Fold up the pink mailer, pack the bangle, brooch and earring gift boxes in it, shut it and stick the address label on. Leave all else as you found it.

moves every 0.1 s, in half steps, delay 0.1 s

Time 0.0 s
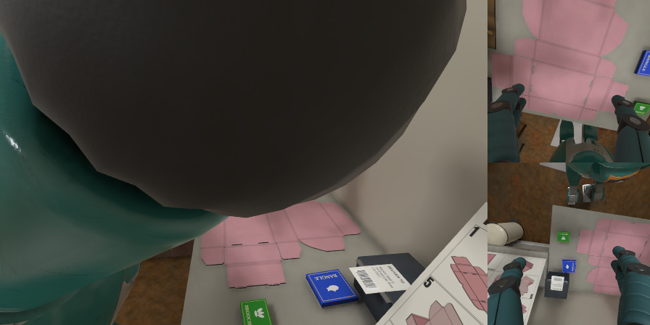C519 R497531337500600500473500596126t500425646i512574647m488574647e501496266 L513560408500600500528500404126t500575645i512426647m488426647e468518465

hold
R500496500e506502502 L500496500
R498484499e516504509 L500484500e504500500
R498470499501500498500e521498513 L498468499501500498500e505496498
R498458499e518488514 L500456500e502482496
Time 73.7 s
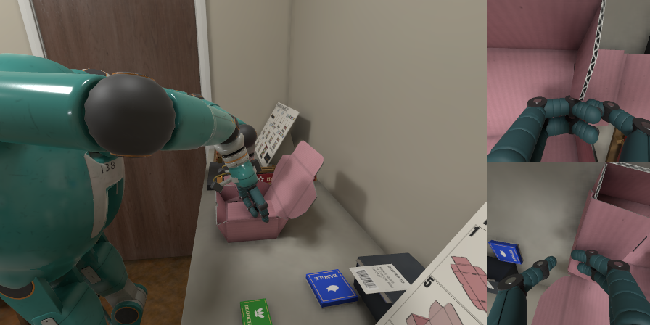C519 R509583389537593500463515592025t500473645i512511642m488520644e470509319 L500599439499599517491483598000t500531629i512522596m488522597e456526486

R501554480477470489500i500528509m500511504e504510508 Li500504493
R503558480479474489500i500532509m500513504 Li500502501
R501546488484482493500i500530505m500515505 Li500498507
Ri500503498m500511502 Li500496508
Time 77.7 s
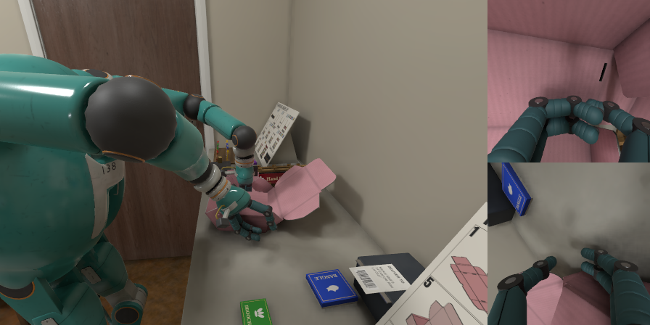C519 R511593385567574506428561533036t500473645i512526647m488526646e470510318 L500600439499599517492483598000t500531629i512522597m488522597e456527486

R500492500498496498500
R500488500
R500488500
R500490500500498500500
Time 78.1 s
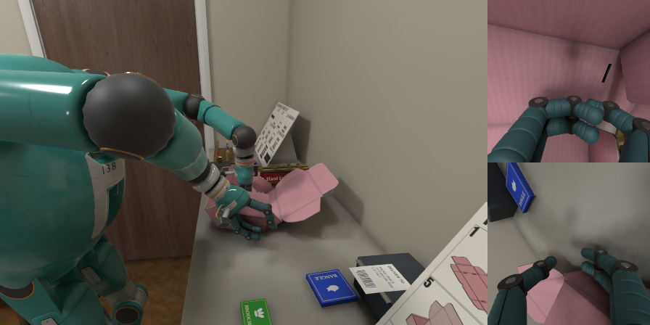C519 R511591385567574507428563530036t500473645i512526647m488526646e470509318 L500600439499599517492483598000t500531629i512522597m488522597e456527486

R500496498498496498500m500500501
R500502498498496498500
R500508500498496498500
R500510500498496498500
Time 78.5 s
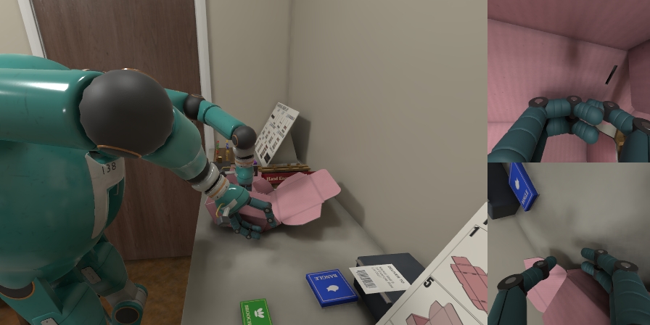C519 R511591385568573508428564528036t500473645i512526647m488526647e470508317 L500600439499599517492483598000t500531629i512522597m488522597e456527486

R500512500496496498500
R500514500496494498500
R500516500498494498500m500500499e500504506
R500514500
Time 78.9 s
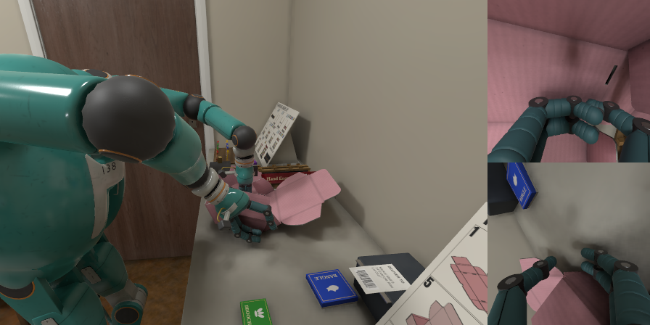C519 R511594385569572509428566523036t500473645i512526647m488526647e470510317 L500600439499599517492483598000t500531629i512522597m488522597e456527486

R500510502
R498512500
hold
hold
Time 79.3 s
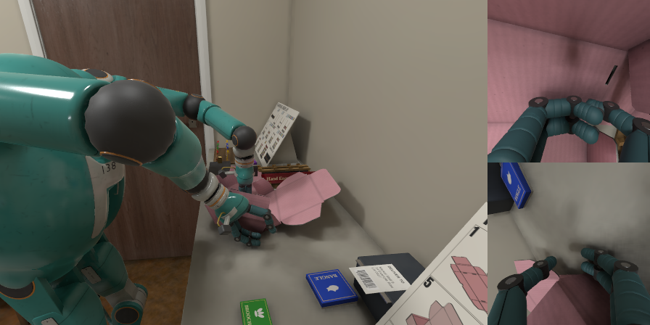C519 R511596385569572509428566523036t500473645i512526647m488526646e470511318 L500600439499599517492483598000t500531629i512522597m488522597e455527486

R500500500
hold
hold
R500496500 L500496500
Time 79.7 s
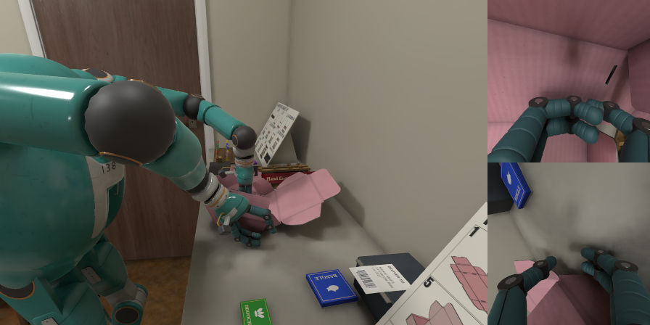C519 R511596385569572509428566523036t500473645i512526647m488526646e470511318 L500600439499599517492483598000t500531629i512522597m488522597e455527486

hold
L500496500
hold
hold
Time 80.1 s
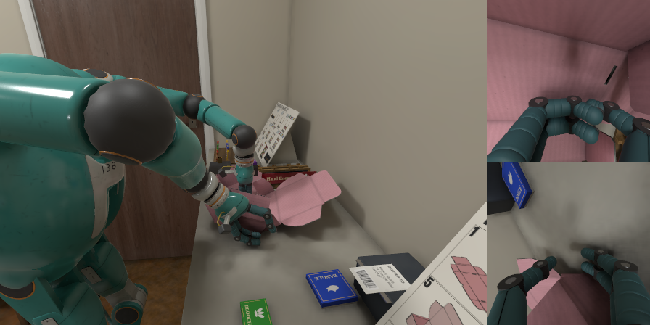C519 R511595385569572509428566523036t500473645i512526647m488526646e470510318 L500599439499599517492483598000t500531629i512522597m488522597e455526486

R500498502500502500500t500499500i500501500m500501500
R500494510506512504500t500496500i500504500m500504500
R499488516510522510500
R499472518511528513500i500503500
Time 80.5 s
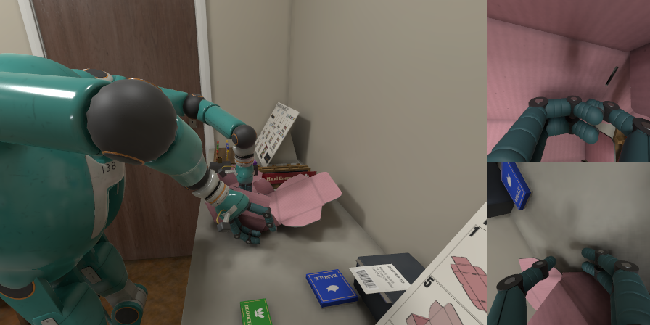C519 R511594386568573507428563529040t500471646i512528647m488528646e470511319 L500599439499599517492483598000t500531629i512522597m488522597e456526486

R501456518513528513500
R497456518511528515500
R493464516511528519500 L500502500
R491476516511528519500
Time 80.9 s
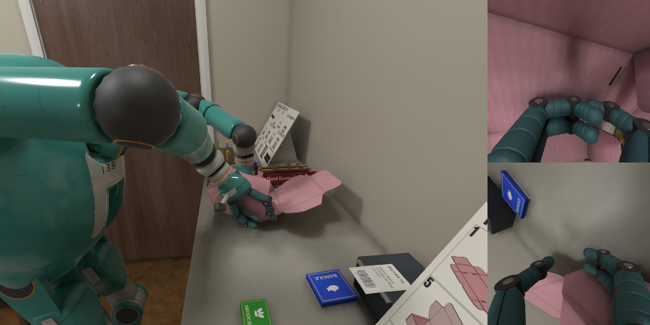C519 R510586390560580501430553549044t500469646i512530647m488530646e471507322 L500599439499599517492483598000t500531629i512522597m488522597e456526486

R491482516509530518500
R489486516509530518500
R491486516509528518500
R491488516509528518500 Li500499501
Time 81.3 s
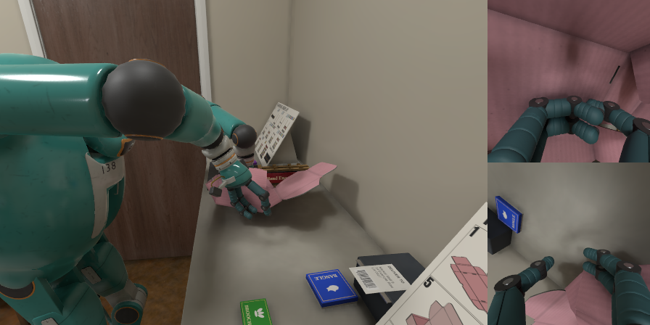C519 R508583392548588495436539567043t500469646i512530647m488528646e472506325 L500599439499599517492483598000t500531629i512522597m488522597e455526486

R491488518511530519500m500503501 Li500499502
R491488518511530519500m500504501 Li500498503
R491488518509530516500m500506501
R491488516509530516500 Li500499501
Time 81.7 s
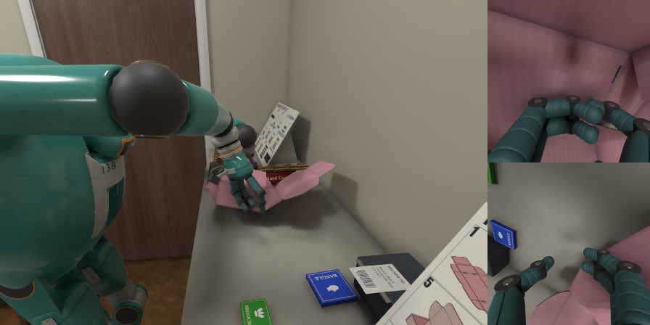C519 R506580395534594493448525582042t500469646i512530647m488526646e472506328 L500599439499599517492483598000t500532629i512521598m488522597e455526486

R491488516511528519500m500507501e503496512 Li500500499
R491488516511528519500m500508501 Li500501498
R491488516509528518500 Li500502497
R491488516509530518500m500508501 Li500501499
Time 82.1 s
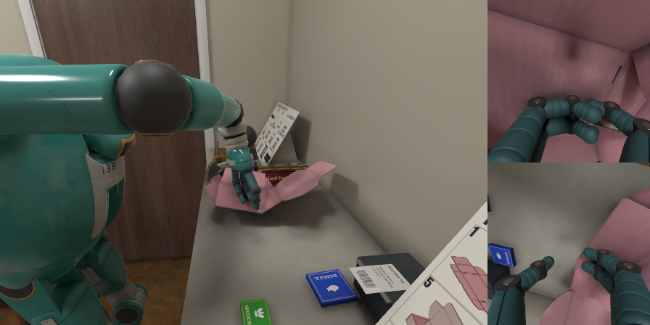C519 R503577397519598494464513593042t500469646i512530647m488527647e473506330 L500599439499599517492483598000t500532629i512521598m488522597e456526486

R489492514509530518500m500508500
R489498514509528518500m500508500
R491508514509526516500m500508500
R495540512508520510500
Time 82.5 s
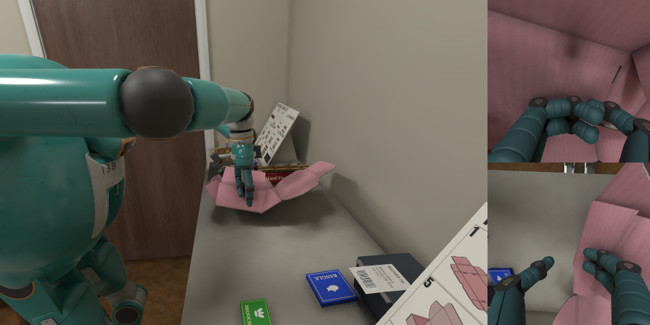C519 R501576400505600498484503599043t500469646i512530647m488528647e473507332 L500599439499599517492483598000t500532629i512522597m488522597e456526486

R498570510504510506500m500508501
R498572506
R500552504500502500500
R500530502m500505500
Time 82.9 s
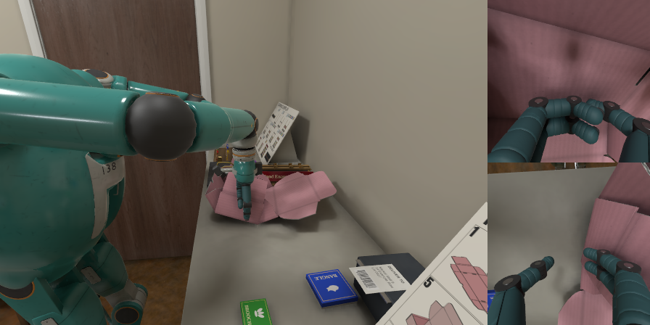C519 R500588401500600500491500600045t500469646i512530647m488532647e473515333 L500599439499599517492483598000t500531629i512522597m488522597e456527486

Rm500504500
hold
Rm500503500
R500502498500498500500t500497500i500503500m500506500
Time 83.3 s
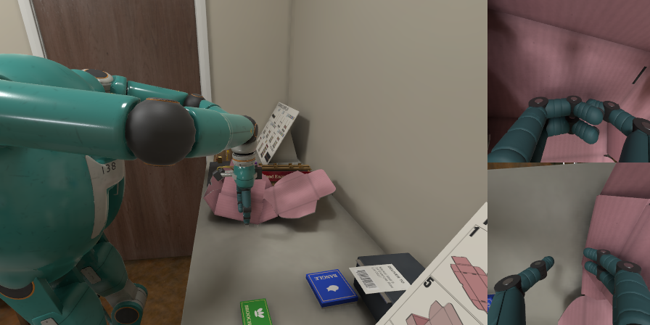C519 R500590401501600501492499600045t500469646i512530647m488532647e472517333 L500599439499599517492483598000t500531629i512522597m488522597e456526486

R501492484500490500500m500507500
R503478470500482498500
R504460458504476496500e494466450
R502452452504468494500 L500496500
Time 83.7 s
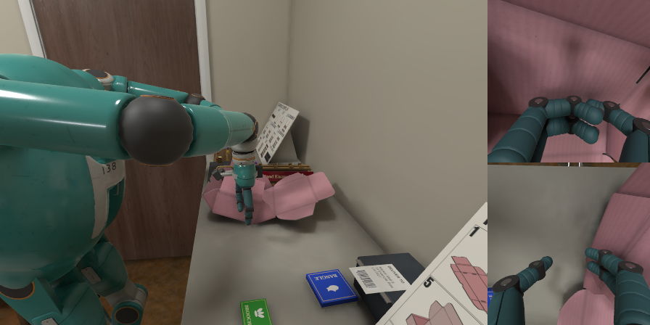C519 R501587397502600502483498598051t500467645i512532647m488536647e472515329 L500599439499599517492483598000t500531629i512522597m488522597e456526486

R502448460504466494500m500501500 L498480502
R501450474504466496500m500497500 L498460504
R501450486506466496500m500496500 L498434508
R498450494506464494500m500496500 L496420510
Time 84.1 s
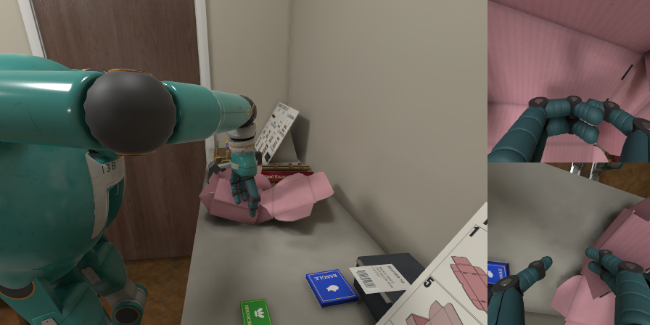C519 R501575390505600507458496591051t500466645i512533647m488537647e470508318 L500593440499599517491483598000t500531629i512522597m488522597e456524488

R498452502504464494500m500497500 L493412512
R498458510504466494500 L487416515500500502500e497450522
R495468520506466496500 L469436529500500506500
R494476532506466496500 L448460542500500510500
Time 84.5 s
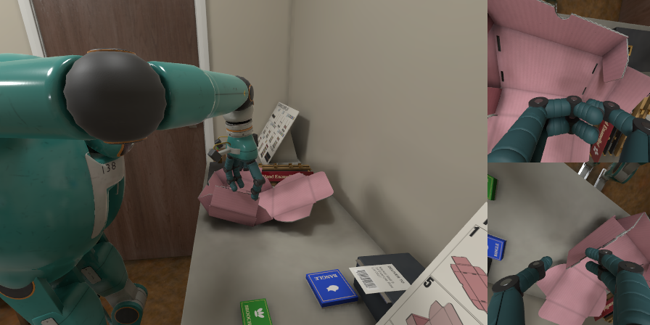C519 R501566391507599513436495576050t500466645i512533647m488533647e469504314 L498574443499599517492483598000t500531629i512522597m488522597e455514492

R494488546506466494500 L436482549499500512500
R495494556506466494500 L431492551499500512500
R493500562504466494500 L427498553501498512500
R493500562504466494500e510502543 L430498549499498512500
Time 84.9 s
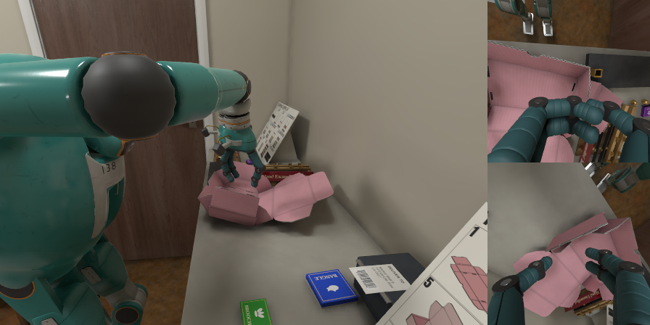C519 R499563401506598519418494557050t500466645i512533647m488533647e470504319 L483570453491598516493483598000t500531629i512522597m488522597e449511504

R493502564506466494500e510502543 L446498539500500510500
R493502562506466494500 L463498526
R493502562506466494500 L481500513500500504500
R495500564506466494500
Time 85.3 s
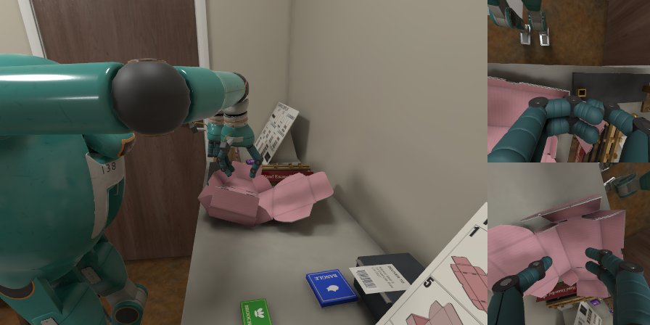C519 R498563415505597524406497533050t500466645i512533647m488533647e473505328 L472570461486598516494483598000t500531629i512522597m488522597e441510514

R493508562506466494500
R493518560506466494500
R496546546504476496500 L500500500
R499572528504486496500
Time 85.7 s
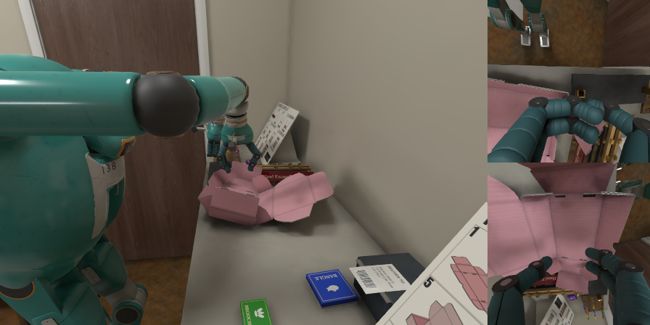C519 R496566429502596530400500508050t500466645i512533647m488533647e473508339 L472570461485598516494483598000t500531629i512522597m488522597e441510514

R499572512502494498500e496536510
R500550502
R500526500
hold
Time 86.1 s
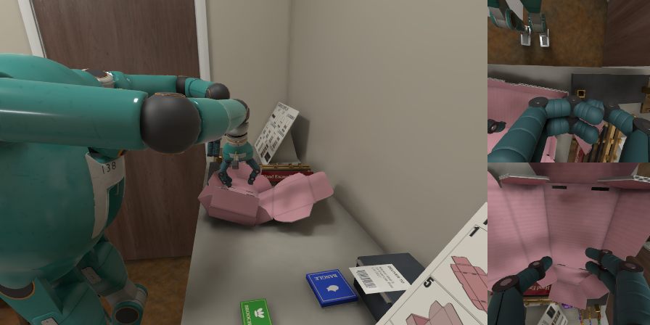C519 R496579431502595530400500504050t500466645i512533647m488533647e473516343 L472570461485598516494483598000t500531629i512522597m488522597e441510514

hold
hold
R498510492494500500500
R495522486486502501500
